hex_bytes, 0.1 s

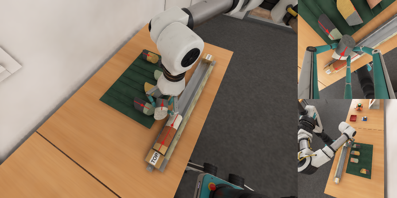R 62 492 252, -2 100 1, 99 2 -16, 46, tips 0 -42 200, 17 16 198, -17 15 198. Base. Camera 584, -1 86 51, 100 1 0

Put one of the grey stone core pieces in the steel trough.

8938BF8058068028C8D27800800800800800800800800800800800800
